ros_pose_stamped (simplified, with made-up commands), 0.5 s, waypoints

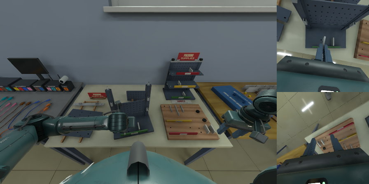R 299 -399 226, 0 -1 -100, 30 95 -1, 48. L 390 72 161, 50 0 -87, 1 -100 0, 4. Base. Head 0 42. Camera 113 0 642, 74 0 -67, 0 -100 0
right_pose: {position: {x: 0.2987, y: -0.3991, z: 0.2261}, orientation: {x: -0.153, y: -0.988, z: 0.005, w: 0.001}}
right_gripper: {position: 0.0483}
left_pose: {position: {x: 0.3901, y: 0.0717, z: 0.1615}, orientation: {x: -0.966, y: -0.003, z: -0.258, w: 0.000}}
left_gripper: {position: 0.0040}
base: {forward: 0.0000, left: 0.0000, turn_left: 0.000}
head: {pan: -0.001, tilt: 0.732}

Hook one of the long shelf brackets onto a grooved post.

right_pose: {position: {x: 0.2990, y: -0.3994, z: 0.2261}, orientation: {x: -0.153, y: -0.988, z: 0.005, w: 0.001}}
left_pose: {position: {x: 0.4405, y: 0.1495, z: 0.1759}, orientation: {x: -0.962, y: -0.087, z: -0.257, w: 0.022}}
left_gripper: {position: 0.0005}
